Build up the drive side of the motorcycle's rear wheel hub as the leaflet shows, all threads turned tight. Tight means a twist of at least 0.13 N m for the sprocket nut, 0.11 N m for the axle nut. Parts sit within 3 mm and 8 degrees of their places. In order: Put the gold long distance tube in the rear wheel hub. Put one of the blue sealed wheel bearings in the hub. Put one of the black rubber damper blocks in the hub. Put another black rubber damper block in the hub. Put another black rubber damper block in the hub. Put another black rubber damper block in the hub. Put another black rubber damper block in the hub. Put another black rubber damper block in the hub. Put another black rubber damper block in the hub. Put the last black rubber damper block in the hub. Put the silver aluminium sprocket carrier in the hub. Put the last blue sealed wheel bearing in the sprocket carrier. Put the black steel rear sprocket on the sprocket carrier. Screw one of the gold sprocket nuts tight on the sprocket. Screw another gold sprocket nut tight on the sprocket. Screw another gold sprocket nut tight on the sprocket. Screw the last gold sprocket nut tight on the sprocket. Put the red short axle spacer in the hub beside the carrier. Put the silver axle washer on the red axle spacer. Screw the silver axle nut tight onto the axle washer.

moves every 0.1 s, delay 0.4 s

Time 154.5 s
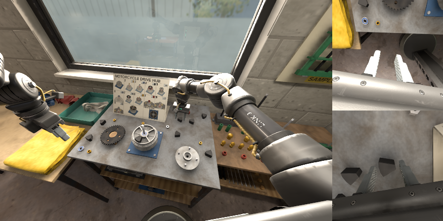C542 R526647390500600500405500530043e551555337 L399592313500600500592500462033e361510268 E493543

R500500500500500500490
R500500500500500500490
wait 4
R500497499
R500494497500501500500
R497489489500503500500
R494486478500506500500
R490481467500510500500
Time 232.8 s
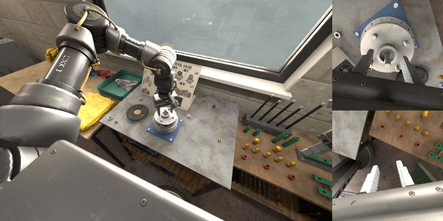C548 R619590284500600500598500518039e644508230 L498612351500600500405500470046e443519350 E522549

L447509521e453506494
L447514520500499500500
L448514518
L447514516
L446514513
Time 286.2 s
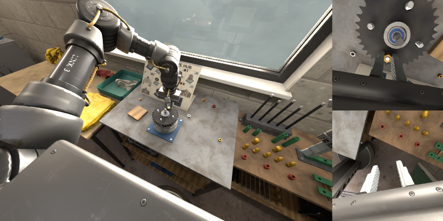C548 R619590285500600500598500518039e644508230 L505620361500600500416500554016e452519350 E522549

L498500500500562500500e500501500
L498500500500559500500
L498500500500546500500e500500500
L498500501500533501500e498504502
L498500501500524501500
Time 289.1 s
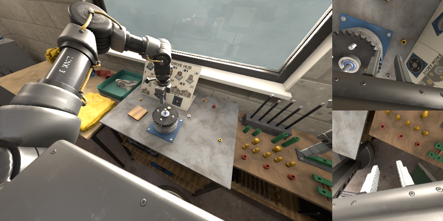C549 R619590284500600500598500518039e645508230 L492620381500600500516500599031e443525352 E522549

L456514532501453500500
L454514528501455500500
L451515526501455501500
L454519523501458500500
L458524521500462500500
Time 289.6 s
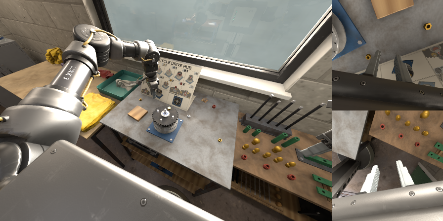C548 R619591284500600500598500518039e644508230 L472627399500600499440501580031e435537354 E522549

L470527516500471500500
L484525509501481501500
L495517503501490501500
L500507500
hold
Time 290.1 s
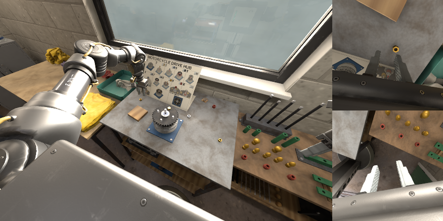C548 R619591285500600500598500518039e645508230 L452636410500600499404500528031e432549355 E522549

L500499500500500500500
hold
hold
L501505499500499500500
L502510498500498500500
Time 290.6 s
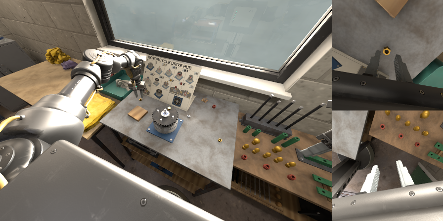C548 R619591285500600500598500518039e644508230 L450642411499600500401499515031e433553355 E522549

L502514498
L501514500
L500512501
L500509500
L500506499
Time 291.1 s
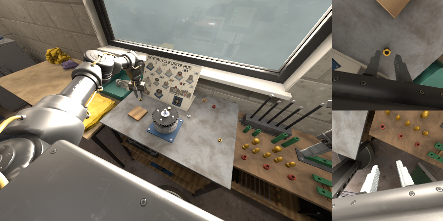C548 R619591285500600500598500518039e644508230 L450644411500600500401500513031e434555355 E522549

hold
hold
hold
L500500500500500500469
hold
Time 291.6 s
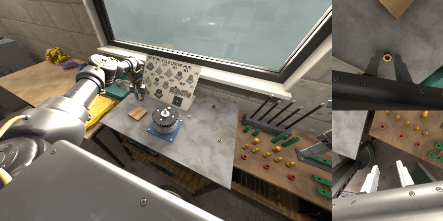C548 R619591284500600500598500518039e644508230 L450649411500600500401500513031e435558355 E522549

L500500500
hold
hold
hold
hold
hold
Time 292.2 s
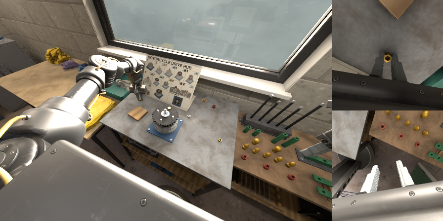C548 R619591284500600500598500518039e644508230 L450649411499600500401500513016e435558355 E522549

L500495500
L501489498500499500500
L503483492500494500500
L505479483500488500500
L508474473500481500500
L511470464500476499500e462473492
L515470457500472499500e466468491
L516473452499469500500e473469491
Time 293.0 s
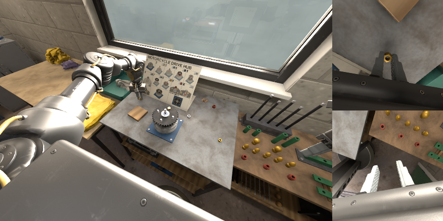C548 R619591284500600500598500518039e644508230 L451644408499600500400499505016e429553355 E522549

L519475450499466500500e482471492
L521476450499465500500e490475494
L524478449499463500500e495477495
L526477451499463500500e503479497
L528477453499463500500e510475498
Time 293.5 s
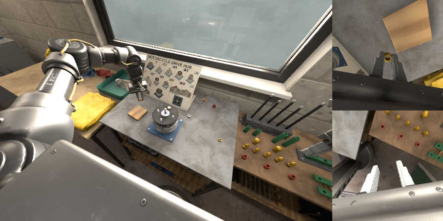C548 R619590285500600500598500518039e644508230 L459629385500600501411500453016e414540351 E522549

L531477455499463500500e518476500
L534478456499463500500e524477501
L537479458499464500500e531473500
L538482459499466500500e535475500
L538486461499469500500e538480500
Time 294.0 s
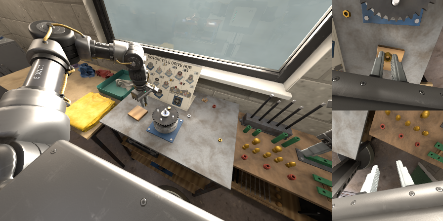C548 R619590285500600500598500518039e644508230 L471619365500600501450501414016e416528349 E522549

L535493464499472499500
L529500471499477499500
L519507482499483500500
L510511490499489500500
L503511496
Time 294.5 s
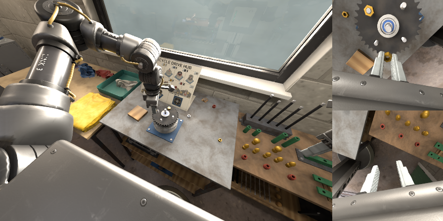C548 R619590285500600500598500518039e644508230 L489611345500600501503501400016e433518350 E522549

L500507499
L500503500
L500501500
hold
hold
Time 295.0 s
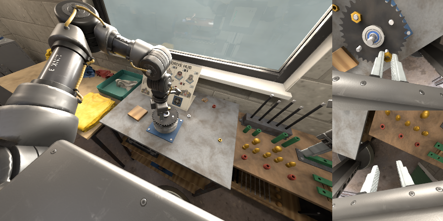C548 R619590284500600500598500518039e644508230 L494615340500600500520500402016e439521351 E522549

hold
L499503500
L498505500
L499506500
L500505501
L500505500
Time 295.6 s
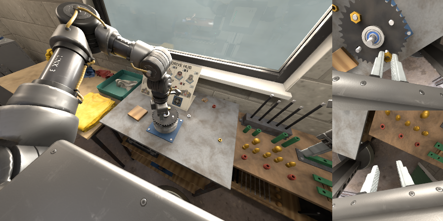C548 R619590284500600500598500518039e644508230 L494615340500600500520500402016e439521351 E522549

L500505500
L500506500
L500505500
L500503500
L500502500
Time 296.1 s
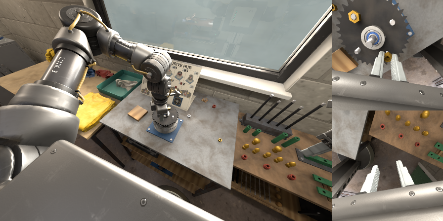C548 R619590284500600500598500518039e644508230 L494618340500600500520500402016e439524352 E522549

hold
hold
L500502500500523500500
L500502500500547500500e502497499
L500502500500561500500
L500502500500563500500
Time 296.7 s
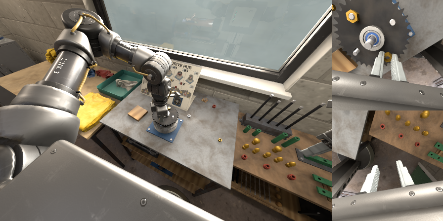C548 R619590285500600500598500518039e644508230 L494619340500600500520500402016e440524352 E522549

L500502499500564500500e503497499
L500502499500563500500
L500502499500563500500
L500502499500564500500e502496499
L500502499500564500500
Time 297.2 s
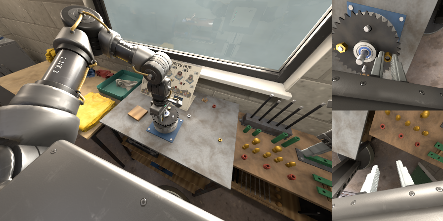C548 R619590285500600500598500518039e644508230 L494619340500600500434500425016e440523352 E522549

L499502499500563500500
L499502500500563500500e501498499
L499502500500563500500
L499502500500564500500
L499502500500564500500e503496498
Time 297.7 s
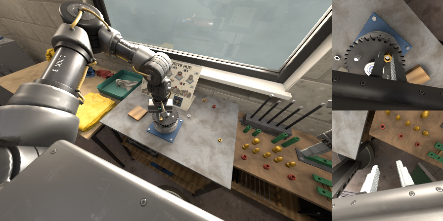C548 R619591285500600500598500518039e644508230 L493619340500600500402500522016e441521351 E522549

L499502500500564501500
L499502500500563501500
L499502500500564501500
L500502500499564500500e502497499
L500502500499564500500
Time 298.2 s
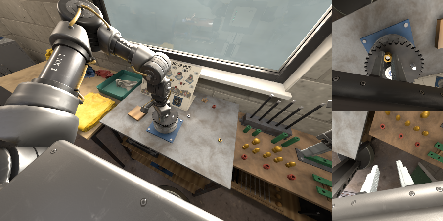C548 R619591285500600500598500518039e644508230 L493619340500600500471500596016e442519350 E522549

L500502500500563500500
L500502500500563500500
L500502500500563501500e503496499
L500502500500563501500
L500502500500560500500
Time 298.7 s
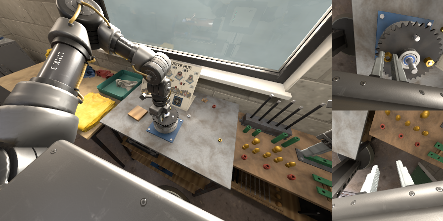C548 R619590285500600500598500518039e645508230 L494619340500600500570500572016e442517350 E522549

L500502500500542500500e502497499
L500502500500521500510
L499502500500507500506
hold
L500501500
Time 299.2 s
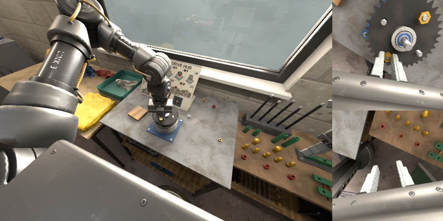C548 R619590285500600500598500518039e644508230 L494619340500600500599500484016e443516349 E522549

L500500500500496500500
L500499499500476500500
L500499499500453500500
L500500500500439500500e499503501
L499501500500436500500
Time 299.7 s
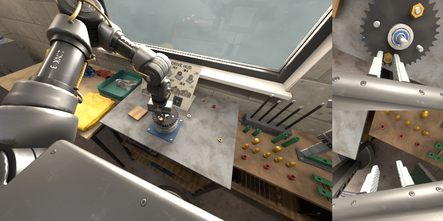C548 R619590284500600500598500518039e644508230 L493620340500600500598500479022e443516349 E522549

L500500500500436500500
L500500500500436500500e498505502
L500500500500436500500
L499500500500436500500e498502501
L500500500500437500500
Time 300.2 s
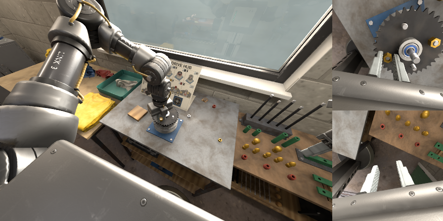C548 R619590284500600500598500518039e644508230 L493620340500600500575500567022e442518350 E522549

L500500500500436500500
L500500499500436500500e499504501
L500500500501436500500
L500500500501436500500
L500500500500435500500e499504501
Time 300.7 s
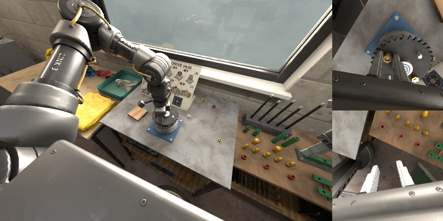C548 R619591284500600500598500518039e644508230 L493620340500600500477500597022e442520351 E522549

L500500500500436500500
L500500500500436500500
L500500499500436500500e499503501
L500500500500436500500
L499500500500436500500
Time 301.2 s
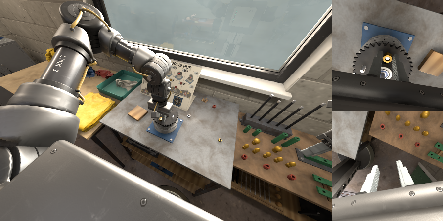C548 R619590284500600500598500518039e644508230 L493620340500600500403500525022e441521351 E522549

L500500500500436500500e499503501
L500500500500436500500
L500500500500436500500
L500500500500435500500
L500500500500440500500e499503501
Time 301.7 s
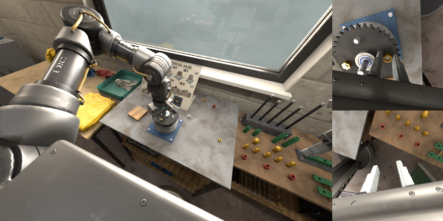C548 R619590285500600500598500518039e644508230 L493620340500600500433500426022e440523352 E522549

L500499500500459500500
L500500500500480500478
L500500499500494500500
hold
hold
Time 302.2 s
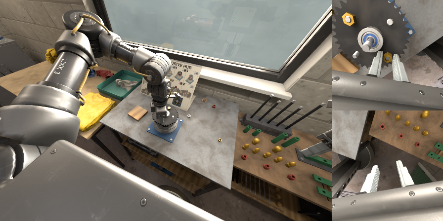C548 R619590284500600500598500518039e644508230 L493620340500600500525500403022e440525352 E522549

hold
hold
L500500500500524500500
L500500500500548500500e502496499
L500500500500564500500
L500500500500565500500
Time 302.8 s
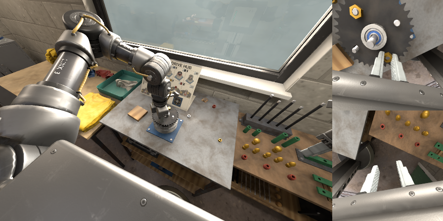C548 R619591284500600500598500518039e644508230 L493620340500600500530500405016e440525352 E522549

L500500500500565500500e502495498
L500500500500563500500
L500500500500564500500
L500500500500564500500
L500500500500565500500e502495499
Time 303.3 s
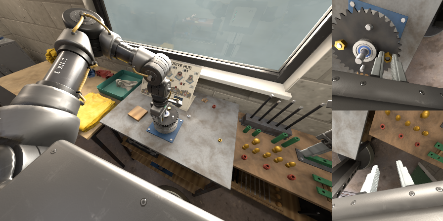C548 R619591284500600500598500518039e644508230 L493620340500600500440500420016e440524352 E522549

L500500500500564500500
L500500500500564500500
L499500500500565500500e501495498
L499500500500564500500
L499500500500564500500
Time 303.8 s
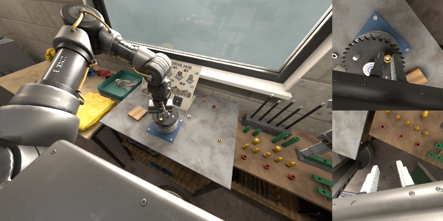C548 R619591285500600500598500518039e644508230 L493620340500600500404500527016e441522351 E522549

L499500500500564500500
L499500500500564500500e503494498
L499500500500564500500
L499500500500564500500
L499500500500564500500
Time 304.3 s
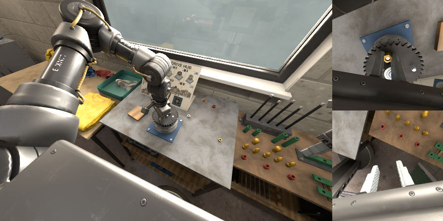C548 R619591284500600500598500518039e644508230 L493620340500600500468500595016e441520351 E522549

L499500500500565500500e503493497
L499500500500564500500
L499500500500563500500
L499500500500564500500
L499500500500560500500
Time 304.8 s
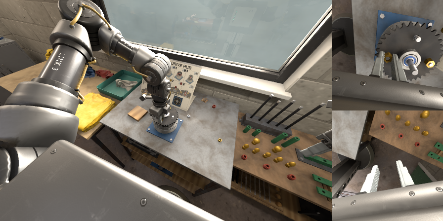C548 R619591284500600500598500518039e644508230 L494620340500600500577500564016e442518350 E522549

L500500500500542500500
L500500500500520500510
L500500500500506500506
hold
hold
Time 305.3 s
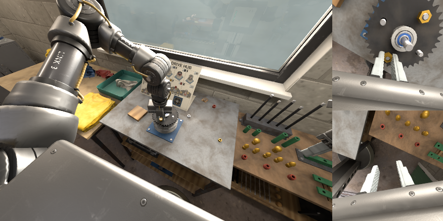C548 R619590284500600500598500518039e644508230 L493620340500600500598500482016e443517349 E522549

L500500500500496500500e502497499
L500499500500476500500e501498499
L500499500500453500500
L500500499500439500500
L499500500500437500500e499504501
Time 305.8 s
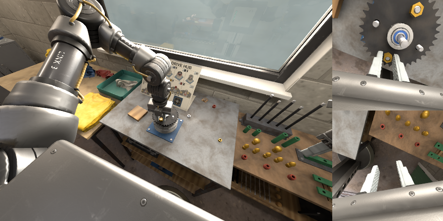C548 R619591284500600500598500518039e644508230 L493620340500600500598500478022e443516349 E522549

L499500500500437500500
L500500500500436500500
L500500500500436500500e499504501
L500500500500435500500
L500500500500436500500
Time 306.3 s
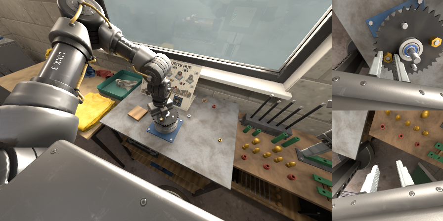C548 R619590284500600500598500518039e644508230 L493620340500600500568500573022e443517350 E522549

L500500499500436500500e500504501
L500500500501436500500
L500500500501436500500
L500500500500436500500e499504501
L500500500500436500500
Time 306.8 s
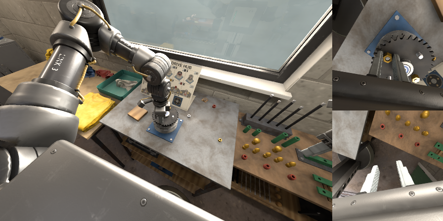C548 R619590284500600500598500518039e644508230 L493620340500600500477500597022e441520351 E522549

L499500500500436500500
L500500500500436500500e499503501
L500500500500436500500
L500499500500436500500
L500500499500436500500e500504501
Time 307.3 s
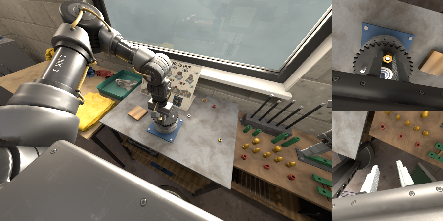C548 R619590284500600500598500518039e644508230 L493620340500600500403500526022e441522351 E522549

L500500500500436500500
L500500500500436500500
L500500500500437500500e499503501
L500500500500437500500
L500500500500440500500
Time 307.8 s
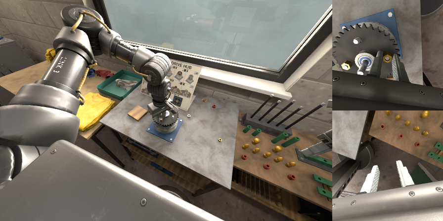C548 R619590285500600500598500518039e644508230 L493620340500600500433500426022e440523352 E522549

L499500500500458500500
L500500500500480500478
hold
L500500499500499500500
hold
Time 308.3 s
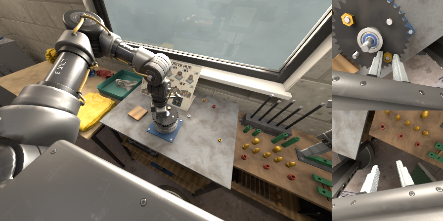C548 R619591284500600500598500518039e644508230 L493620340500600500524500403022e439526352 E522549

hold
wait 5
L499500499500524500500e501496499
L499500499500548500500
L499500499500563500500
L500500499500565500500e503494498
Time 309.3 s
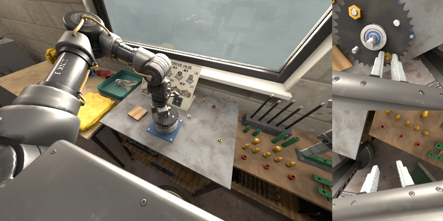C548 R619590284500600500598500518039e644508230 L493620340500600500529500404016e439526352 E522549

L500500499500565500500
L500500499500564500500
L499500499500564500500
L499500499500565500500e501496499
L499500499500565500500
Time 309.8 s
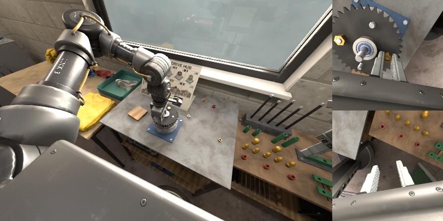C548 R619591284500600500598500518039e644508230 L493620340500600500439500421016e440523352 E522549

L499500499500564500500
L499500499500564500500e502496498
L499500499500563500500
L499500499500564501500
L499500499500564501500e503496499
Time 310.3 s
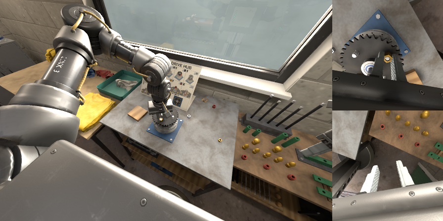C548 R619591284500600500598500518039e644508230 L493621340500600500400500506016e440522351 E522549

L499500499500564500500
L499500499500564500500
L499500499500564500500e503495498
L499500499500564501500
L499500499500563501500
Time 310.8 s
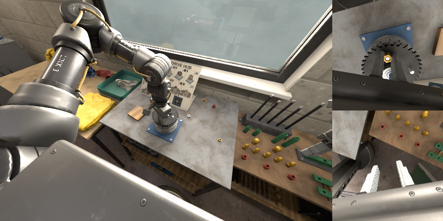C548 R619591284500600500598500518039e644508230 L493620340500600500458500591016e441520351 E522549

L499500499500563500500
L499500499500564500500e502495498
L499500499500564501500
L499500499500564501500
L499500499500560500500
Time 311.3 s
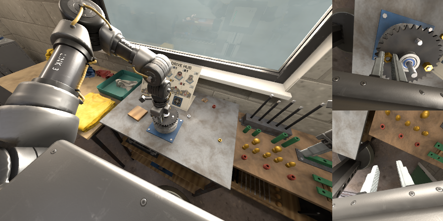C548 R619591284500600500598500518039e644508230 L493621340500600500561500579016e442519350 E522549

L499500499500541500500e502496498
L499499499500520501510
L499499499500506501506
hold
hold
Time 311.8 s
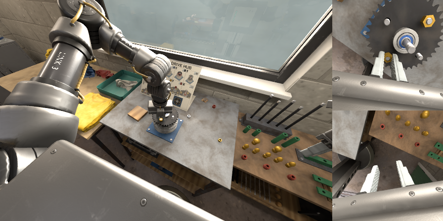C548 R619591284500600500598500518039e644508230 L493621340500600500598500483016e443517349 E522549

L500500500500496500500
L501500500500476500500
L501500500500453500500
L500500500500439499500
L499500500500436499500e497503501
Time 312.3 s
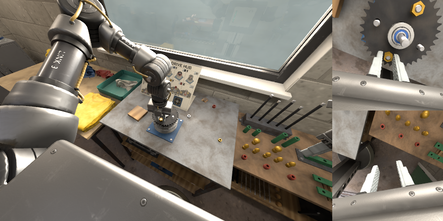C548 R619590285500600500598500518039e645508230 L493620340500600500598501479022e444516349 E522549

L499500500500436500500
L500500500500436500500
L501500500500436500500
L500500500500436500500e498503501
L500500500500436500500
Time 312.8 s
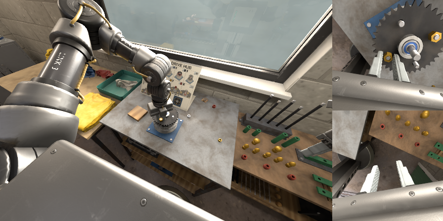C548 R619591284500600500598500518039e645508230 L493621340500600500582500557022e443518350 E522549

L499500500500436500500
L500500500500436500500e498503501
L500500500501436500500
L500500500501437500500
L500500499500436500500
